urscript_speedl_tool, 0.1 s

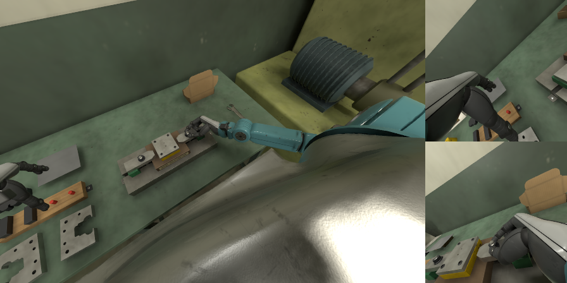R -99 491 331, -86 38 -34, -36 3 93, 2, tips 13 38 121, 16 64 126, 7 45 63. L -458 389 89, 0 100 0, 55 0 -83, 96, tips 15 12 123, 21 -106 124, 4 -106 125. Base. Head -34 59. Camera 1441, 0 86 51, 100 0 0

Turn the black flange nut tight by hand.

speedl(in_tool([-0.005, 0.005, -0.006, -0.09, 0.08, 0.06]), a=5) # right
rq_move(255) # right
set_thumb([0.000, 0.000, 0.000]) # right
set_index([0.000, 0.000, 0.000]) # right
set_middle([0.000, 0.000, 0.000]) # right
speedl(in_tool([0.000, 0.000, 0.000, 0.00, 0.00, 0.00]), a=5) # left
rq_move(0) # left
set_thumb([0.000, 0.000, 0.000]) # left
set_index([0.000, 0.000, 0.000]) # left
set_middle([0.000, 0.000, 0.000]) # left
set_base([0.000, 0.000, 0.00])
set_head([0.00, 0.00])
